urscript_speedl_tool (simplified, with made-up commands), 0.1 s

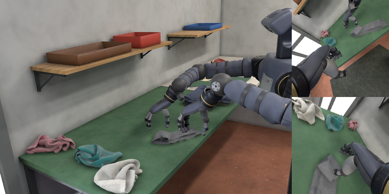R 30 567 1228, -3 100 -1, -99 -3 -14, 65, tips 15 7 124, 21 87 125, 4 87 125, -13 88 122, -27 89 109. L 158 454 932, 0 100 0, 77 0 -64, 52, tips 15 -13 124, 21 -80 125, 4 -80 125, -13 -81 122, -27 -83 109. Base. Camera 647, -2 32 95, 100 5 0

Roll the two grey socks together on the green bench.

right: speedl(in_tool([0.002, -0.030, 0.027, -0.01, -0.02, 0.52]), a=5)
right: rq_move(67)
right: set_thumb([0.000, 0.000, 0.000])
right: set_index([0.000, 0.011, 0.000])
right: set_middle([0.000, 0.011, 0.000])
right: set_ring([0.000, 0.000, 0.000])
right: set_little([0.000, 0.000, 0.000])
left: speedl(in_tool([0.000, 0.000, 0.000, 0.00, 0.00, 0.00]), a=5)
left: rq_move(117)
left: set_thumb([0.000, 0.000, 0.000])
left: set_index([0.000, 0.000, 0.000])
left: set_middle([0.000, 0.000, 0.000])
left: set_ring([0.000, 0.000, 0.000])
left: set_little([0.000, 0.000, 0.000])
set_base([0.000, 0.000, 0.00])
